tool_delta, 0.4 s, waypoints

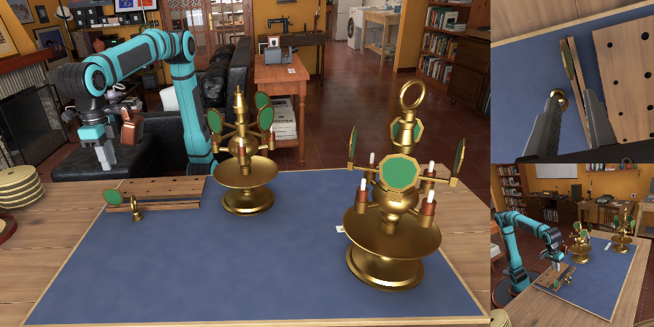R -400 385 774, 0 100 0, 5 0 100, 24. Base. Camera 1405, -4 47 88, 100 8 0

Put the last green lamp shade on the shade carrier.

R519502549500501499500 B500500500
